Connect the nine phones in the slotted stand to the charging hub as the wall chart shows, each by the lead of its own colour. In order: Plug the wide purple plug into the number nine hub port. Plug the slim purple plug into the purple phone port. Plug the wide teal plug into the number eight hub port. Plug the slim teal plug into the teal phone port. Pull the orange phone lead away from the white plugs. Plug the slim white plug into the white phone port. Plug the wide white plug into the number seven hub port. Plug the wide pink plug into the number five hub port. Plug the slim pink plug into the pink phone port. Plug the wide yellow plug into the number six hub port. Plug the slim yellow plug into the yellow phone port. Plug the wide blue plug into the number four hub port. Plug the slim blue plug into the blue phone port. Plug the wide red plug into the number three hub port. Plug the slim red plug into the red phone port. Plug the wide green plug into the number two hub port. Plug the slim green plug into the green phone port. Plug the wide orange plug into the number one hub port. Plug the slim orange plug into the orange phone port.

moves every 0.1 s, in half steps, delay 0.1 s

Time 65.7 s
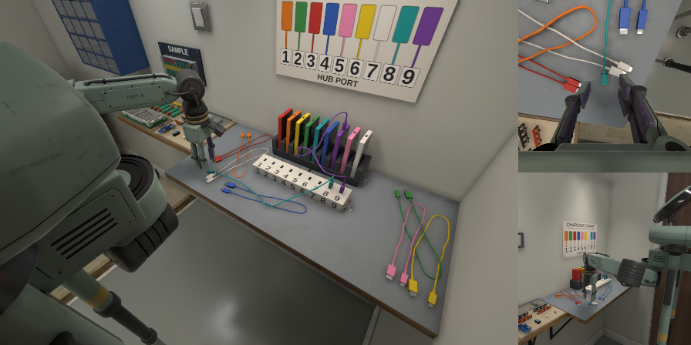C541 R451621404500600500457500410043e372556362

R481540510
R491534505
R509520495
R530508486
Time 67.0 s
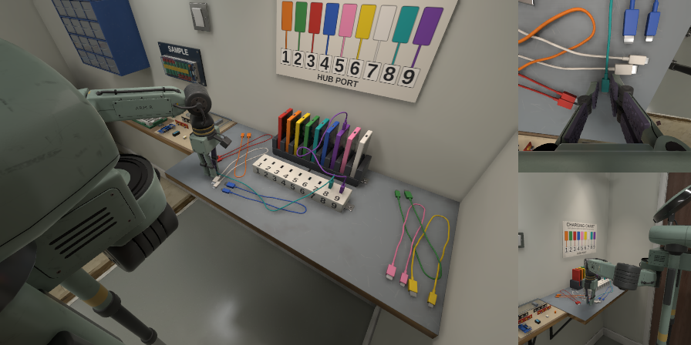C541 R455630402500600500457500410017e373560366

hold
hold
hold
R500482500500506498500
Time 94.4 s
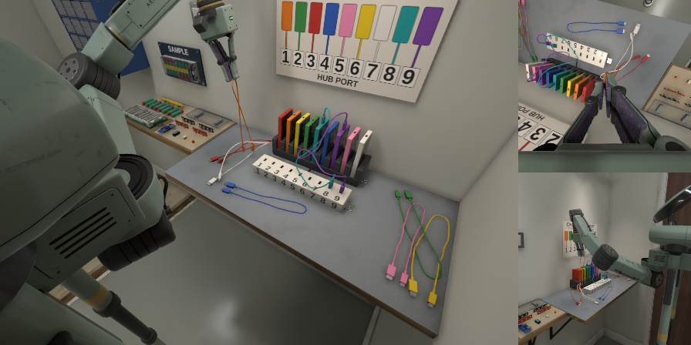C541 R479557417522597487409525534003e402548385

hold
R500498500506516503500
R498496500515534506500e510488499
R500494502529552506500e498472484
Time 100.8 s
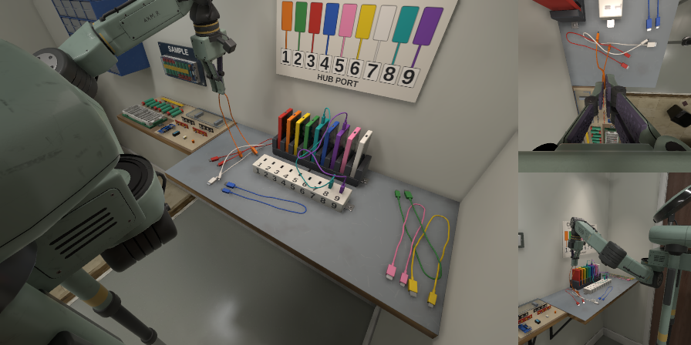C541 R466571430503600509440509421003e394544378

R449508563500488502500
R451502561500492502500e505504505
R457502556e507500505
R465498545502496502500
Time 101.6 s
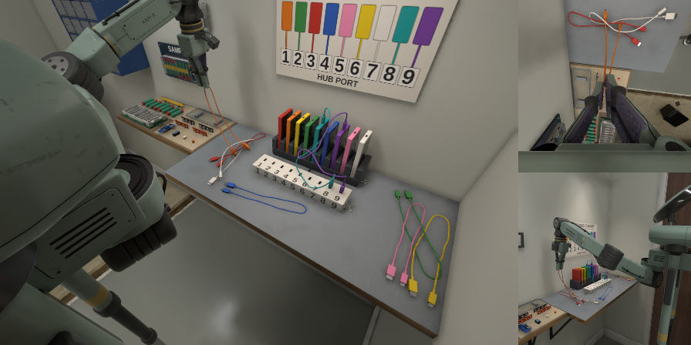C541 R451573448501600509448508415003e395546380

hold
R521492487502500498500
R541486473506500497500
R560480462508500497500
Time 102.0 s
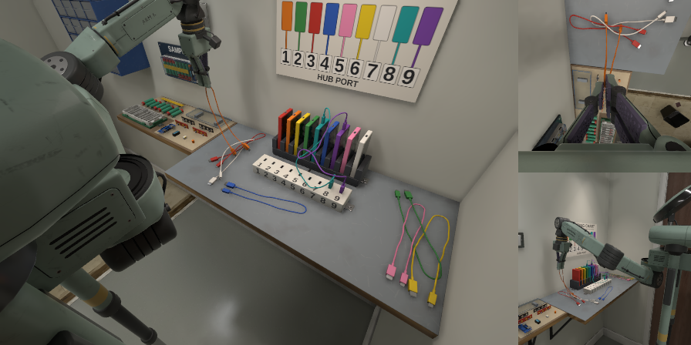C541 R454572447502600510448509415003e395546380

R569476455509500495500e507480493
R567472455509502495500e509478493
R563468458509502495500e512490502
R559460460509500493500e513504510
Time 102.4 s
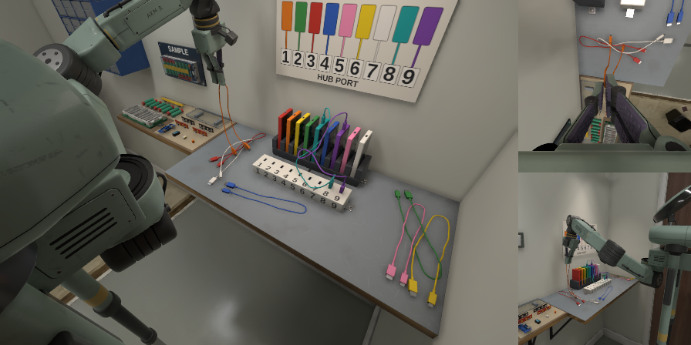C541 R468567437505598517448517417003e397542379

R552454463511500489500
R537450473508500483500
R520448483505500479500
R507458493503500479500
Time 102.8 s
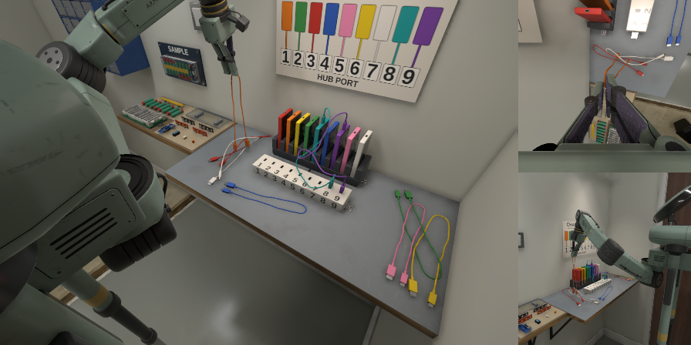C541 R478556430514596524450528418003e399541379

R502470498502500484500
R500484500
hold
hold
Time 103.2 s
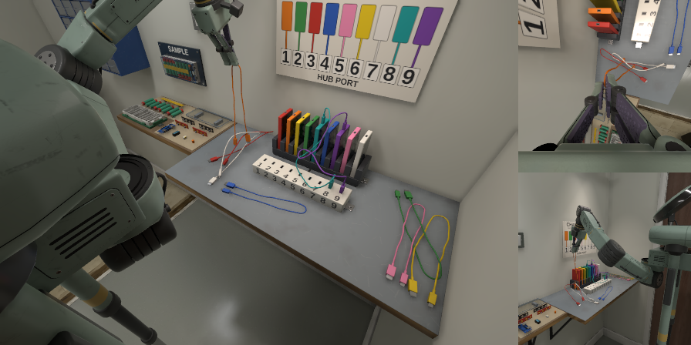C541 R478551430523594525453533418003e397542379

hold
hold
hold
hold
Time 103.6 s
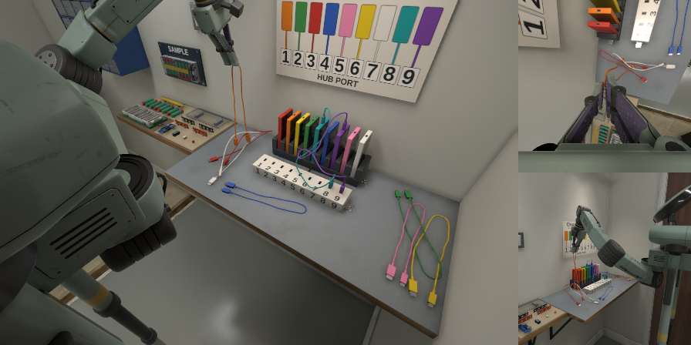C541 R478551430523594525453533418003e397542379

R503500496503522506500
R505500491506546513500e511502509
R505500489508564519500e514506512
R505500489511574521500e516510516
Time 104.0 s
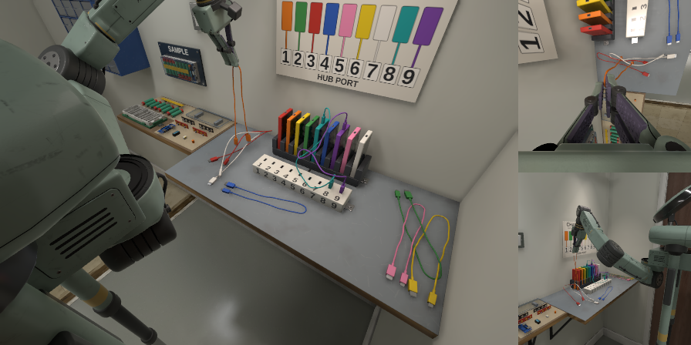C541 R479551429522595523434532432003e398543380

R507500489515578520500e512514515
R506500487519578520500e508516513
R506500487520580516500e502518512
R508500487520580514500e497516506
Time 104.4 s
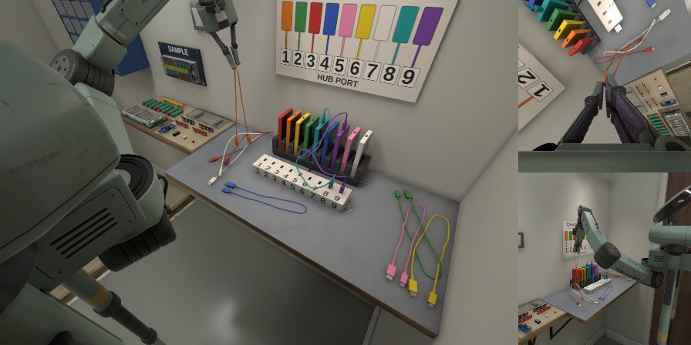C541 R480551426521595522404525485003e400546383

R510500485516576514500e495496495
R512498482514574516500e504490498
R512496480512576519500e513498506
R512498480515576520500e517502510
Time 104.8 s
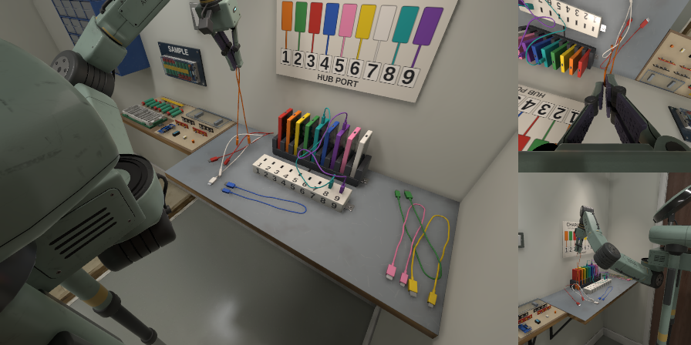C541 R482551422523595521410512541003e400546383

R514498480516574518500e506488497
R513496478518570516500e501490496
R512496480520566512500e501506504
R512498484517560508500e501516508
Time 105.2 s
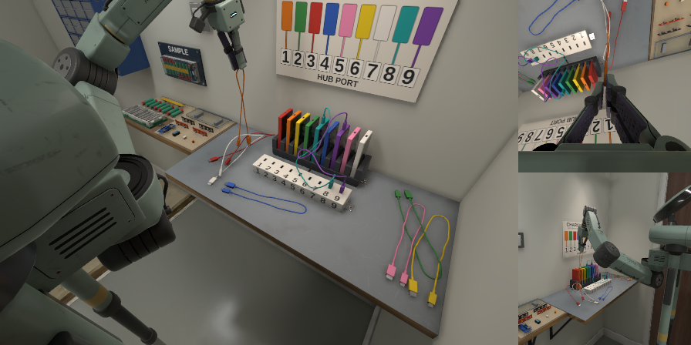C541 R485550418521595521444494583003e402545384

R509498489513546504500e499512506
R505498491508530503500e494500497
R503498496504514501500e493496493
R502500500502504500500
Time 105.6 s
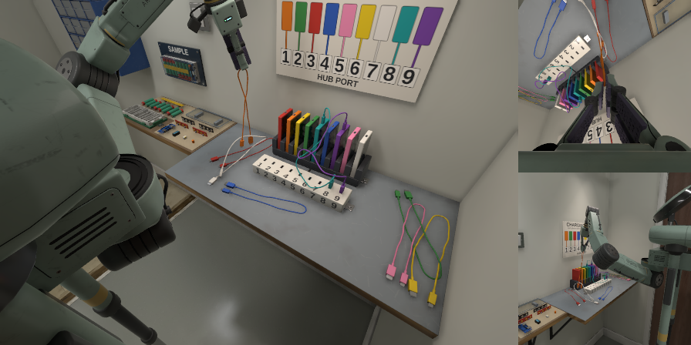C541 R486550416525594523472485595003e402547384

R500500500
hold
hold
hold
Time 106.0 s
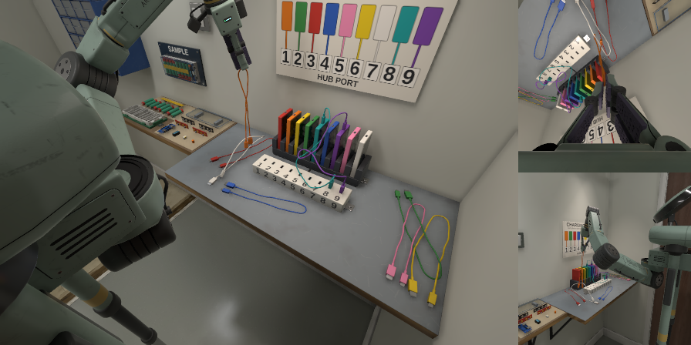C541 R487550416525594523472484595003e401547384

hold
hold
hold
hold
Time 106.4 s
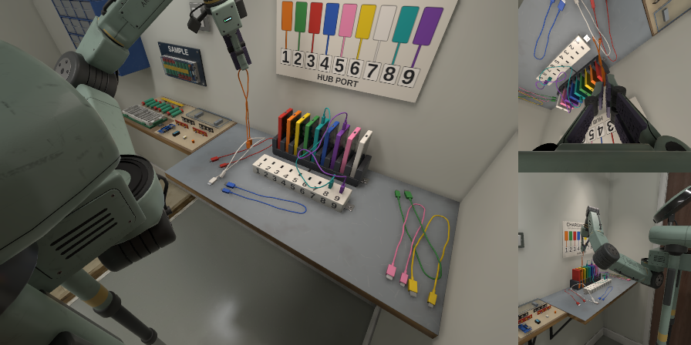C541 R487550416525594523472484595003e401547384

hold
hold
hold
hold
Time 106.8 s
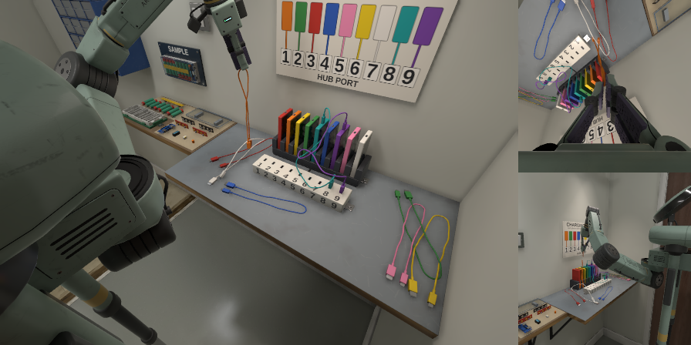C541 R487550416525594523472484595003e401547384

hold
hold
hold
hold
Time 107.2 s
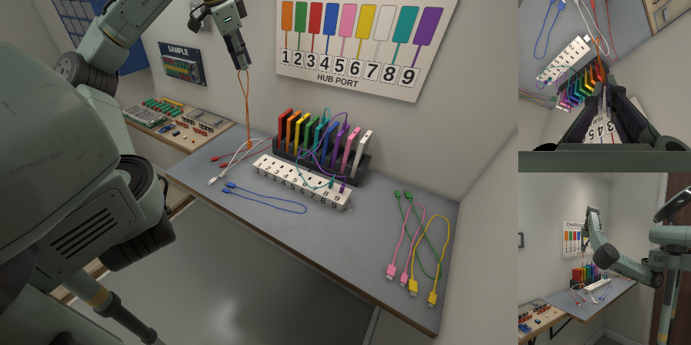C541 R487550416525594523472484595003e401547384

hold
R498502502494482499500
R498502502488462498500
R498504502483448496500e505474489
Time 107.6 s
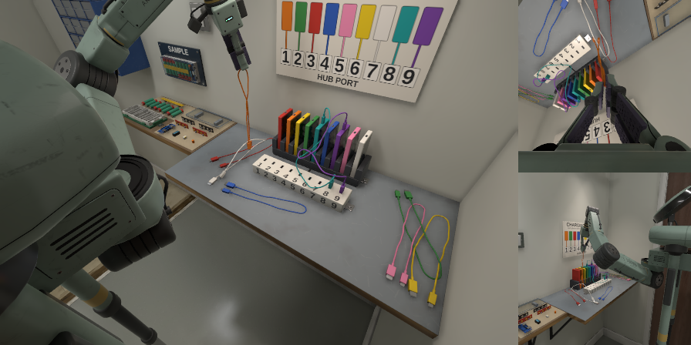C541 R486550416524595522463488592003e401546384

R497504504481438494500
R497504504479432491500
R497506504480430486500e494482485
R497506506484430484500
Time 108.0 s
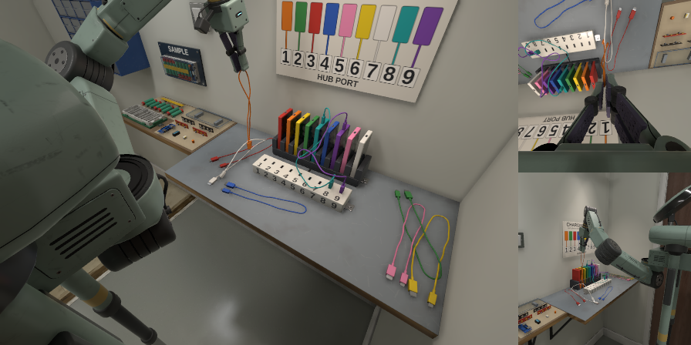C541 R486551417519596518426502567003e402542382

R499502504486430482500
R499504504487430479500e486510498
R499504504489430479500
R497504506488428481500e490506497
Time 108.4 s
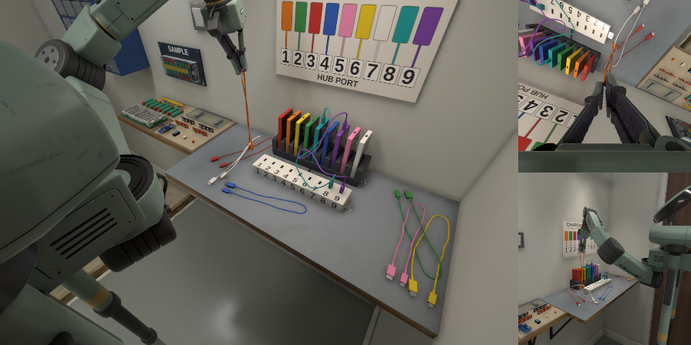C541 R485552418523595519404519520003e399540379

R497502504484426488500e502504504
R497504504481424490500
R497504504479422491500e511494505
R497502504480424488500e509502507
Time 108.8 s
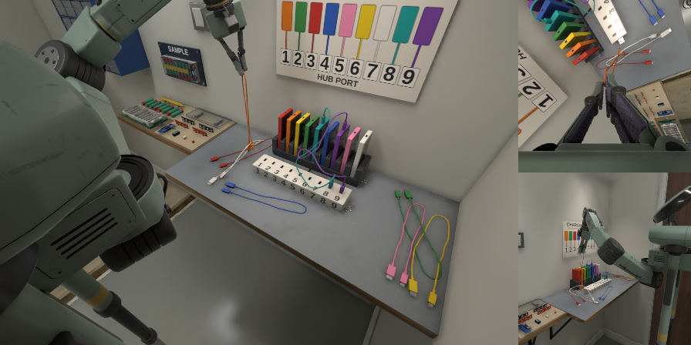C541 R485553419521596520411527463003e399540379

R499502504482426484500
R499502504484424482500e493498495
R499500504486426482500e492508501
R499502504490432481500
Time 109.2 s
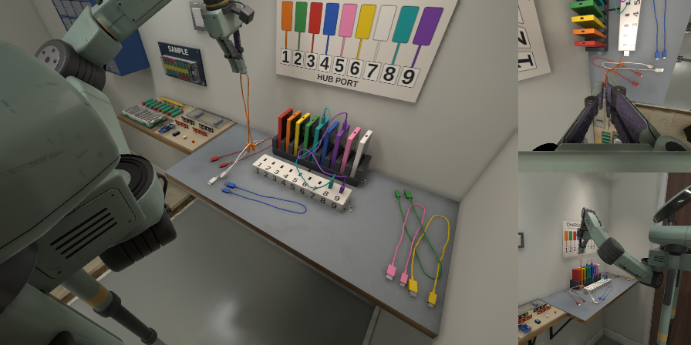C541 R484553420521596519448527419003e399540379

R499502506492440481500
R499500504496454486500
R498500502499470490500e492506499
hold
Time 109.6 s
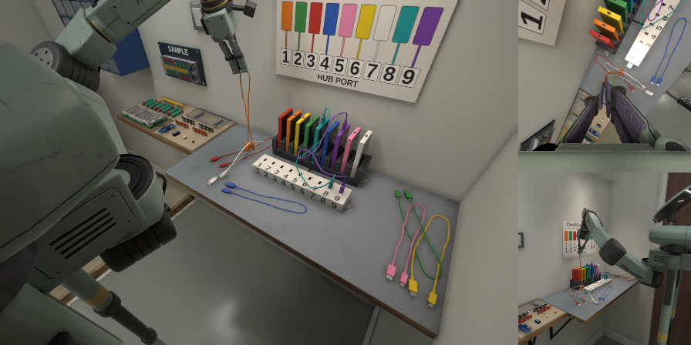C541 R484553421524594523487527405003e397541378

R500500500500496498500
hold
hold
hold
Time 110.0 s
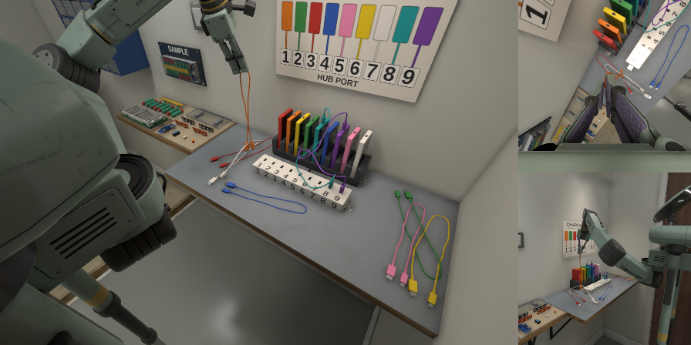C541 R484553421525594524492527404003e396542378

hold
hold
hold
hold
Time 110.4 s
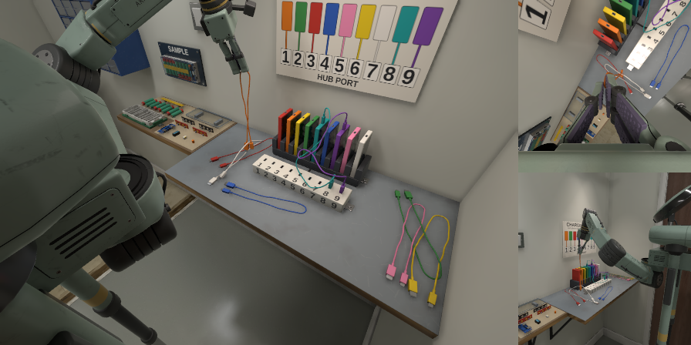C541 R484553421524594524491527404003e396542378

R484504514497500504500
R466510531495502509500
R449512545495504511500
R440510552498506512500
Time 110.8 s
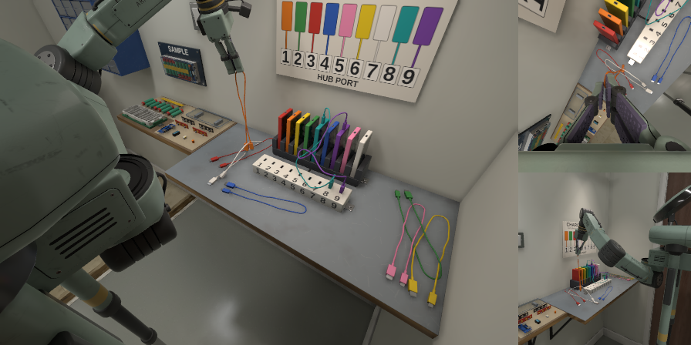C541 R479555425521595522489524404003e396542378

R435508557500514512500
R437504558503520510500e492512501
R442502554505522509500e494506499
R453500544507520507500e494504499
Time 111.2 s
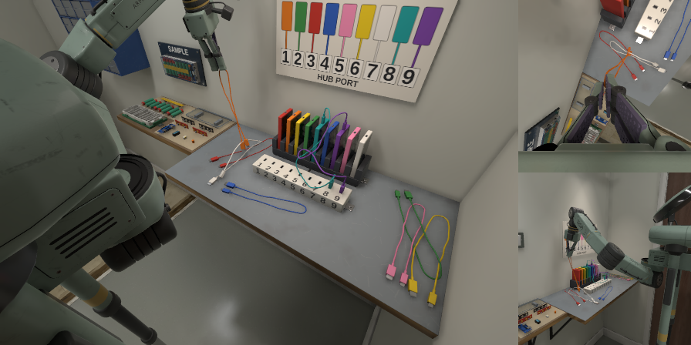C541 R465556437516597520477523405003e395545379

R466500533507516505500
R476500521504510503500
R489500509
hold
